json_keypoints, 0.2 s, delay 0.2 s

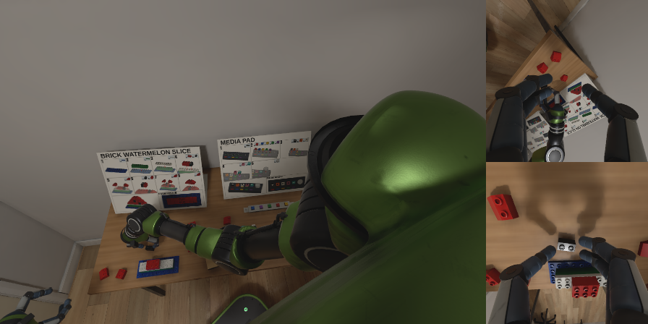R 557 45 903, -3 -3 -100, -51 -86 4, 35, tips 0 -26 145, 12 26 146, -12 26 146. L 523 310 1045, 49 -42 -77, 87 19 45, 45, tips 0 32 145, 12 -30 147, -12 -31 147. Base. Camera 89 -49 1814, 45 -42 -79, -68 -74 0
{"right": {"points": [560.8, 48.5, 1023.1, 571.1, 68.0, 902.1, 543.3, 21.1, 904.5], "thumb": [0.0, -25.7, 144.8], "index": [11.5, 25.8, 146.1], "middle": [-11.5, 26.2, 146.0]}, "left": {"points": [464.8, 360.3, 1136.7, 551.7, 316.2, 1059.5, 495.2, 304.2, 1030.0], "thumb": [0.0, 31.6, 145.3], "index": [11.5, -30.0, 146.7], "middle": [-11.5, -30.7, 147.0]}, "base": [0.0, 0.0, 0.000]}

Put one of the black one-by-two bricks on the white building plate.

{"right": {"points": [561.2, 48.7, 1001.8, 572.4, 69.5, 880.7, 543.1, 19.9, 883.2], "thumb": [0.0, -27.8, 145.5], "index": [11.5, 27.0, 147.0], "middle": [-11.5, 27.4, 146.9]}, "left": {"points": [464.7, 360.2, 1136.8, 551.6, 316.1, 1059.6, 495.0, 304.1, 1030.1], "thumb": [0.0, 32.2, 145.4], "index": [11.5, -30.0, 147.0], "middle": [-11.5, -30.8, 146.9]}, "base": [0.1, 0.0, 0.000]}
